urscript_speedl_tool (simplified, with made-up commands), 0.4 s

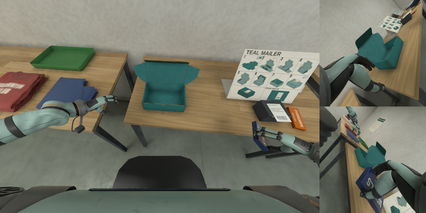R 409 432 113, -28 91 29, -64 -40 65, 53, tips 14 7 104, 18 72 105, 3 73 105. L -235 445 279, 28 92 28, -65 40 -64, 51, tips 13 -7 105, 18 -71 106, 4 -71 105. Base. Head 0 52. Camera 596, 0 84 53, 100 0 0

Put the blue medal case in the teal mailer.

right: speedl(in_tool([0.000, 0.001, 0.000, 0.00, 0.00, 0.00]), a=5)
right: rq_move(134)
right: set_thumb([0.000, -0.003, 0.001])
right: set_index([0.000, 0.000, 0.000])
right: set_middle([0.000, 0.000, 0.000])
left: speedl(in_tool([-0.001, 0.000, 0.001, 0.00, 0.00, 0.00]), a=5)
left: rq_move(92)
left: set_thumb([0.000, 0.000, 0.000])
left: set_index([0.000, 0.000, 0.000])
left: set_middle([0.000, 0.000, 0.000])
set_base([0.081, 0.138, -0.154])
set_head([0.00, 0.00])
